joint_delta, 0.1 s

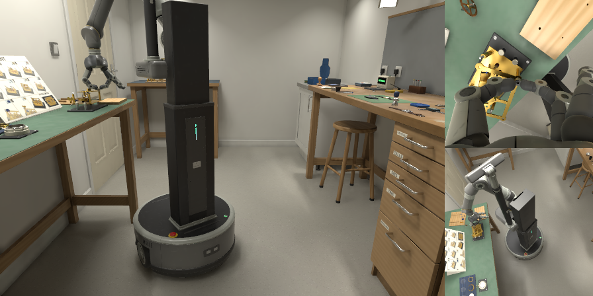R joints -72 21 -16 130 3 35 129, 279 338 977, 0 0 -100, -3 -100 0, 8, tips 0 -18 157, 30 118 163, 0 13 159, -30 118 163. Torso joints 841. Base. Camera -1385 684 1130, 79 -54 -30, -57 -82 0

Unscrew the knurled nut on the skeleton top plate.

R558495562501457496289492t500504498i500492506m500496499r500494504 B500500500
